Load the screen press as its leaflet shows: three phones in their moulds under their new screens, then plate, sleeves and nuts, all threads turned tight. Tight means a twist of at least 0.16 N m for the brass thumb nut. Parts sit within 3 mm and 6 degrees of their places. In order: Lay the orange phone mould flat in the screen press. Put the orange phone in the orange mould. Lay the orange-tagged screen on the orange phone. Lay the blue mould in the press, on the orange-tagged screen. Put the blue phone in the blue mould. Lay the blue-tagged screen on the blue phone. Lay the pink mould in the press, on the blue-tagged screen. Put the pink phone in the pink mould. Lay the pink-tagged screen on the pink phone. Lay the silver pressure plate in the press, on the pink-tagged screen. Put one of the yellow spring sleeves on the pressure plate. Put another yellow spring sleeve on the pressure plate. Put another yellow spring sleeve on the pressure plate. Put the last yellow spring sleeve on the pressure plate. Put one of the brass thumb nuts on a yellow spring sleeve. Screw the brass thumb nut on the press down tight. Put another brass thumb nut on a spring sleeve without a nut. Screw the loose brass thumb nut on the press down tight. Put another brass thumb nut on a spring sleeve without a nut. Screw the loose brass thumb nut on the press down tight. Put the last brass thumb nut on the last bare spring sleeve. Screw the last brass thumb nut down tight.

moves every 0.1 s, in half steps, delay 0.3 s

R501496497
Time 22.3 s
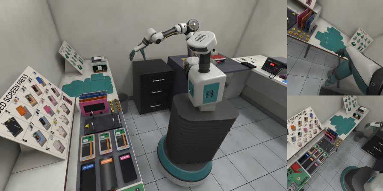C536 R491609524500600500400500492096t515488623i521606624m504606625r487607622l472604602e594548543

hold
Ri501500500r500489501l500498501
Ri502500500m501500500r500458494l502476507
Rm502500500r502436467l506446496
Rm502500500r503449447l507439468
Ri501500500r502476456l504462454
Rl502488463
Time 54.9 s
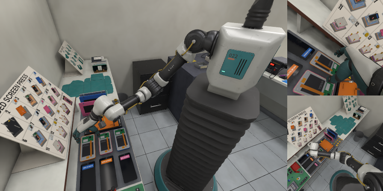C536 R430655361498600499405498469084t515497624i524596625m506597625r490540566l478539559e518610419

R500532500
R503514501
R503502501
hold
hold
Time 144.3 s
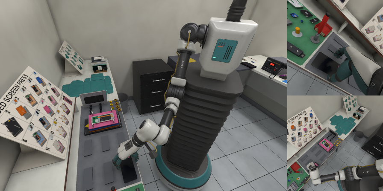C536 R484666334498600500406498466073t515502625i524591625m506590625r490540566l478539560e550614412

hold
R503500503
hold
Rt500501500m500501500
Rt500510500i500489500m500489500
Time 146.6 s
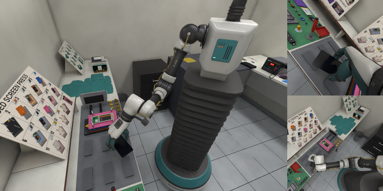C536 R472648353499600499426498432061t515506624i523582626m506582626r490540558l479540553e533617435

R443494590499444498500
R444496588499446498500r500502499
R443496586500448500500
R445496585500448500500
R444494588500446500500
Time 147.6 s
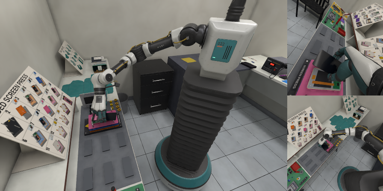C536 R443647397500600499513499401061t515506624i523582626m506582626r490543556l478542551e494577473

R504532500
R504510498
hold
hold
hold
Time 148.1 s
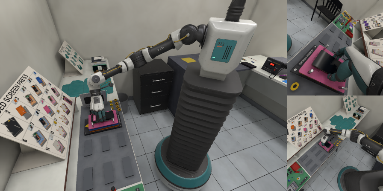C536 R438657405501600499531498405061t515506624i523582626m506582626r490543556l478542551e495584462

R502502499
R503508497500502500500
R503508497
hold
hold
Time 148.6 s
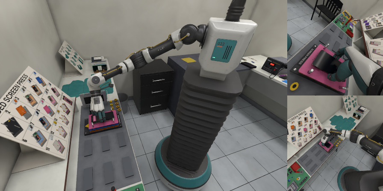C536 R438658405501600499531499405061t515506624i523582626m506582626r490543556l478542551e495585461

R504498500
hold
Rt500506500i500497500m500497499
Rt500501500i500500501m500499500
R504496500t500498500i500502500m500502500
Rt500496500i500504500m500504500
Rt500495500i500508499m500509500r500499502l500499501
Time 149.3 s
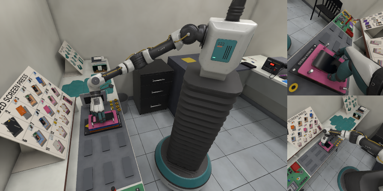C536 R438659405501600499530498405061t515506624i524582626m507582626r490543556l478542551e495585460

Rr500497503l501497503
Rt500501500m500505500r500499505l500498505
Ri500501500m500501500r500499503
Rr500500502l500500502
Rr500501504l501500502
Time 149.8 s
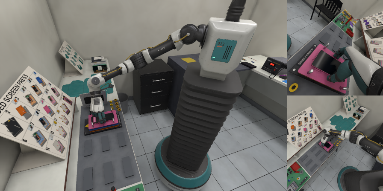C536 R438659405501600499530498405074t515501624i524589626m507590626r490542558l478540552e495585460

R503482501r500500504
R503462501
R503446501l500500502
R503440501r500499501
R504450500r500499501l500500502
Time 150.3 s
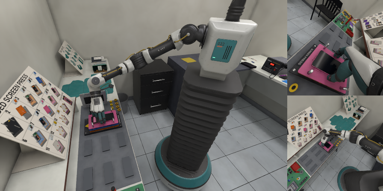C536 R438658405501600499530498405073t515503624i524590625m507591626r490541563l479539557e495585460

R504470500
Rr500500501
hold
hold
hold
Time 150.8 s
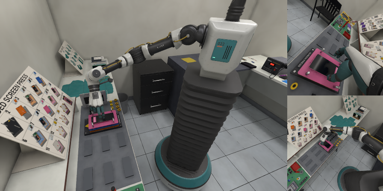C536 R438648405501600499530499405073t515503624i524590625m507591626r490540565l479539559e493578467

R508480490495494498500t500506500i500495500m500494500
R514462478489486496500t500512500i500488500m500488500
R523446463481476493500m500488500
R527442454478470490500t500511500i500488500m500488500
R526450457480472490500t500510500i500488500m500487500
R519462469485480491500t500509500i500488500m500487500
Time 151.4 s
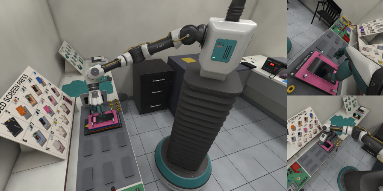C536 R439643402503600494536494407057t515510625i524582626m507583626r490540566l479539559e492577467

R512478483491490495500t500509500i500487500m500487500
Rt500510500i500494500m500494500
Ri500497500m500498499
Rt500504499i500496499m500496498r500500499l500500499
Rt500504500i500498500m500498500r499500500l501500500
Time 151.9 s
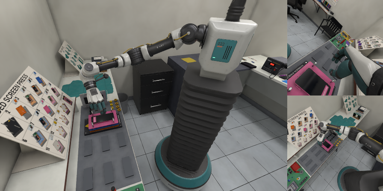C536 R443635393511598482551479416025t515524625i524564626m507564626r490540566l479539559e491578459

Rt500502499i500498499m500498499r500500499 B500498498
Rt500507498i499497499m499497499r500500498l500500499 B499492492
Rt500501500i500499500m500499500r500500501l500500501 B498483484
Rt500504499i500498500m500498500r500500499l500500499 B497473475
Rt501506498i500497499m500497499r500500497l501500497 B497466469
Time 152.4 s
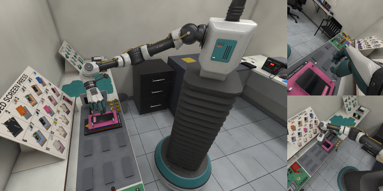C536 R443634394511598482550479416013t515532624i524560625m507560625r490540566l479539559e491578459

Rt500498501i500502501m500502501r500500501l500500501 B496463464
Ri500503501m500503501r500500502l500500502 B495461462
Rt499495502r500500502l500500502 B495461463
Rr500500501 B496464466
B497470471
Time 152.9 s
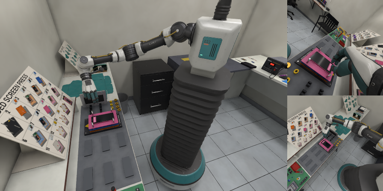C536 R425635420509598481541479411008t516536623i523559625m506559625r490540565l479539558e481578477

B498477477
B498485486
hold
hold
hold
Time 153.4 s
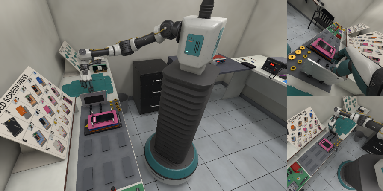C536 R411635448507598480531478407013t515533624i524561626m506561625r490540566l479539560e472578501

hold
hold
hold
hold
hold
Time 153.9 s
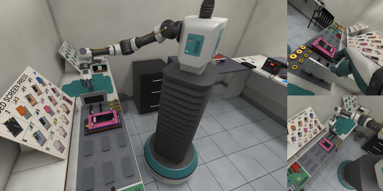C536 R411634449507598480531479407013t515533624i524561626m506561625r490540566l479539560e472578503

hold
R509518505
R511540510501502502500
R510552508
R506544504
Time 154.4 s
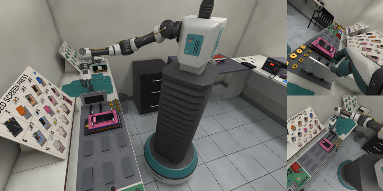C536 R411635449507598480531479407013t515533624i524561626m506561625r490540566l479539560e472578503

R504526500
hold
hold
R504496500
R504496500
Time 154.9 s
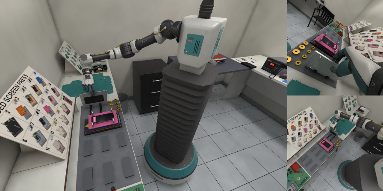C536 R412645450506598480530479407013t515533624i524561626m506561625r490540566l479539560e473582500

hold
Rt500505500i500494500m500495500
hold
Rt500505500i500494500m500495500
Rt500505500i500493500m500495500
Rt500500499i500498500m500495500
Rt501508497i499495497m500497498r500500499
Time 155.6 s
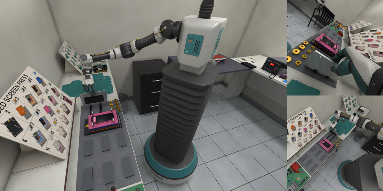C536 R412645450506598480530479407006t515536625i524557626m506557625r490540566l479539560e473582500

Rt503523490i497488494m499491494r500500497l500500498
Rt505537482i496484491m498486491l501500497
Rt505538479i495482490m498484490r500500497
Rt505537480r500500497l501501497
R504490500i494481491r500500497
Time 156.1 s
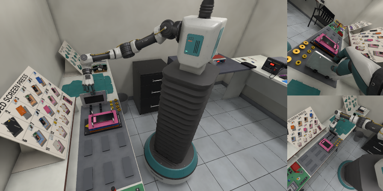C536 R412645451506598480530479407002t515537624i524553626m507554625r490540565l479539559e473582500

R504472500m496483490r500500497l500500498
R504448500r500500497l500500498
R504420500
R504398500r500501497l500501498
R504384500
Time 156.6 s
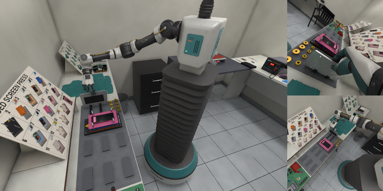C536 R412644450506598480530479407000t515539624i524554626m508554625r490540561l479540555e473581501

R504380500
R504400500i496480490r499501499l500501499
R504424500
R504456500
Rr500502499l500501499
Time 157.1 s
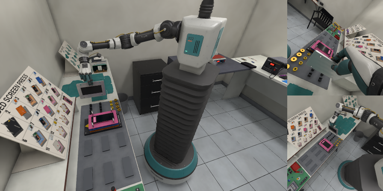C536 R412621450506598480530480407000t515539624i523554626m508554625r490541557l479541552e471567512

hold
hold
hold
hold
hold
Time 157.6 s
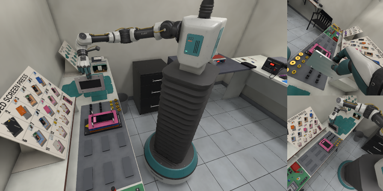C536 R412612450506598480530479407000t515539624i523554626m507554625r490543556l478542551e470561515

hold
B501502500
B506507502
R506494499 B513516503
B520524505
B525532506
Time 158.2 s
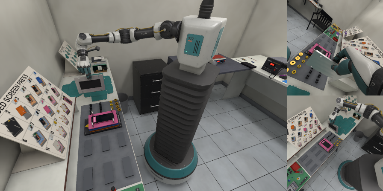C536 R412612450506598480530479407000t515539624i523554626m507554625r490543556l478542551e470561514

B531539508
B535545509
B539550510
B541552510
B543554511
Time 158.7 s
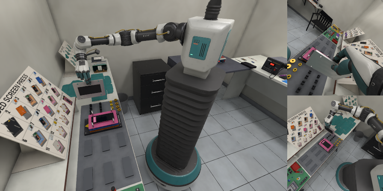C536 R417612430507598480532479408000t515539624i523554626m507554625r490543556l478542551e474560496

B543554511
B541553511
B539551510
B537547510
B534542509
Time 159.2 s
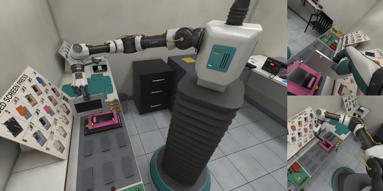C536 R428612390507598481536479409000t515539624i523554626m507554625r490543556l478542551e483560458

B528535507
B522528505
B516521504
B510512503
hold
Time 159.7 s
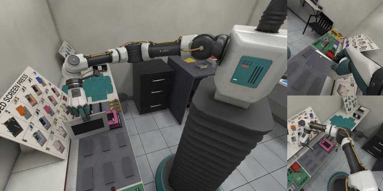C536 R439612356508598481539480410000t515539624i523554626m507554625r490543556l478542551e491561426

hold
hold
hold
Rt506535481i496481491m497482489
R508492494
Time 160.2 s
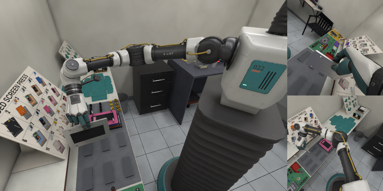C536 R442612348508598481539479410000t515539624i523554626m507554625r490543556l478542551e493560418

hold
Rt506536480i493486493
hold
hold
Ri497480491
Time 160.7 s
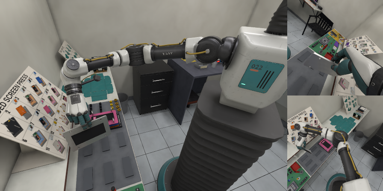C536 R442612348508598481539479410000t515538624i527551625m507554625r490543556l478542551e493560418

R505496502503500501500t505535481i497478489m498484490
R505500511511502504500
R504504522521502508500
R503510534533504514500i494483492m498483490
R501514539538504515500
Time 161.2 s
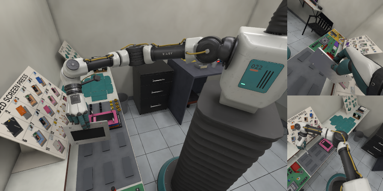C536 R442612348508598481539480410000t517539624i522555626m507553624r490543556l478542551e493561418

R502516543541506516500i493486493
R501516541541506516500i492488494
R500516542543504517500i493486493m500483490
R500518542543504517500i496481491
R500520542543504517500i496479490m500485491
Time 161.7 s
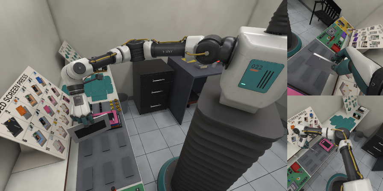C536 R441617357498600507537508407000t514539624i527552625m505554625r490543556l478542551e493554421

R502522543543504517500
R501522541542504516500
R499522540542504516500i495482491m498483490
R497524537543502517500
R497526537545502517500
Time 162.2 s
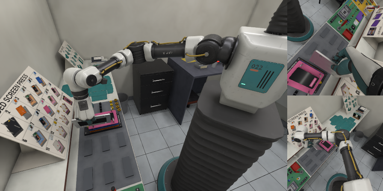C536 R439622369486589543530545416000t515539624i525554625m507554625r490543556l478542551e495560421

R498526534545500517500i498479490m499484491
R498526534546500514500
R500528533546500514500m499486492
R502530532546500514500
R505532531546498514500
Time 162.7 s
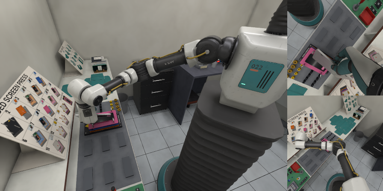C536 R437629380477565572520576438000t516539624i520555625m505553624r490543556l478542551e500582411

R509536529546498514500t503536480i497481491m496483490
R515540528546498514500
R520542524546498514500
R524544518544498515500
R524544513542498514500i498480490m499485491
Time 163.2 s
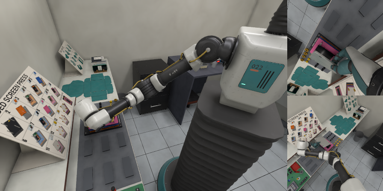C536 R437636388471532590509595470000t516538624i522553625m509553624r490543556l478542551e509599396

R521536508534498511500
R515524504525498506500
R509510500513498505500i496483492m499484492
Rt504537480i496484493
Ri495486494
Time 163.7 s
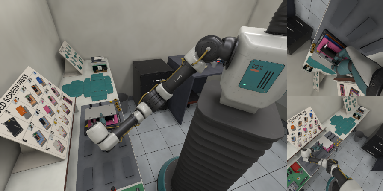C536 R441646393469496595499600504000t515538624i523553625m506554624r490543556l478542551e518608385

Rt505537480i494488495
hold
R503498503501498502500i495483492
R502500504502496504500i494485493
R502502504503496505500
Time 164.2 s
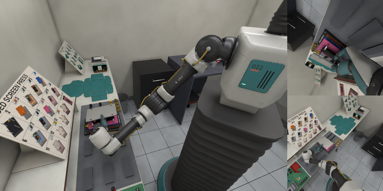C536 R442647393469490594497600509000t514538624i524553626m506554625r490543556l478542551e519608383

R502502504501494506500t507537479i493488494m499483490
Rt507537480i496482491m499484491
hold
hold
hold
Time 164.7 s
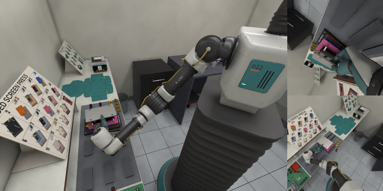C536 R442649393466489593494599509000t514538624i523554626m505554624r490543556l478542551e521609384

hold
hold
hold
R502494499
hold
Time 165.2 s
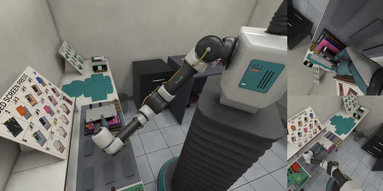C536 R442649393465489593493599509000t514538624i523553625m507554624r490543556l478542551e521610385

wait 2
R504504500503502501500
R504512500503504503500
R504518500503504503500
R504514498
R504508500
hold
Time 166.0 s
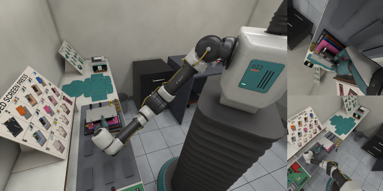C536 R442650393467488594493599510000t514538624i523553625m507554624r490543556l478542551e521609383

hold
hold
R502502499
R502510499501500502500
R502508499491500500500
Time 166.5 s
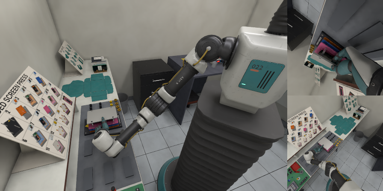C536 R442653393468488594493599511000t514538624i523553625m507554624r490543556l478542551e521609380

R503500501480500494500
R502494504469500490500
R503492503464500488500
R503492501461500487500t507537479i496483492m498484491
R501490502461500487500
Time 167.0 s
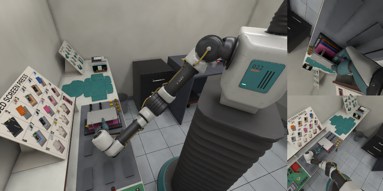C536 R442655393468494594494600504000t514538624i523553625m507554624r490543556l478542551e521609382

R501490502461502487500i495485493
R502490504461502487500i492488495m501485492
R502496504461500487500i492486494
R501500502461500487500t508534481i495481491
R500502500467502491500
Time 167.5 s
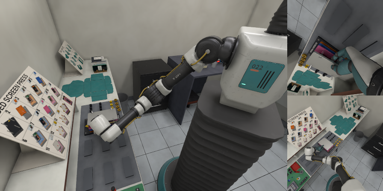C536 R442655393469528591504596472000t515539624i528553625m504554625r490543556l478542551e517606399

R500500500474502492500t509533482i496478489
hold
R501498497
hold
Rt508533482m505482489
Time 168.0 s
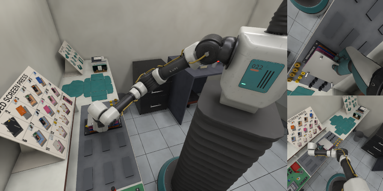C536 R442657394473555579513583446000t512541623i522555626m500556626r490543556l478542551e511595415

hold
R501498497496500500500t504517493i498489496m503489495
R503494497t499500500i500499500m498499500
R504488494t499498500i499502500m498502500
R506486489t500496500i499503500m497504500
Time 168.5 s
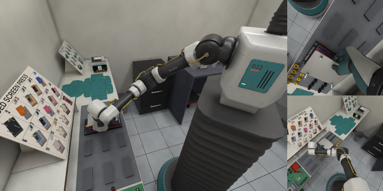C536 R442657394473557578513582445000t514541623i524555626m503556626r490543556l478542551e511594416

R506482484t501490500i500512500m498510499r500499502l500499501
R508476483t502485500i500513498m502515498r500497503l501498505
R508464483t501488501i500514497m505514497r500499505l500499503
R506448484t501494501i499506498m506509497r500499503l501498505
R512444483499508503500i499500501m504499500r500500502l500500503
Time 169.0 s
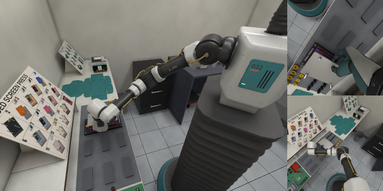C536 R443655391473558577513581443016t513533623i524564627m499565627r490542557l478542551e510593417

R521450484495520509500i500497501m502495501r500500502l500500503
R534472484490536516500i500497501m501494501r500500502l500500502
R541494483486546522500i500498500r500500502
R547508483485554525500r500500502
R547512483483556525500r500500502l501500501
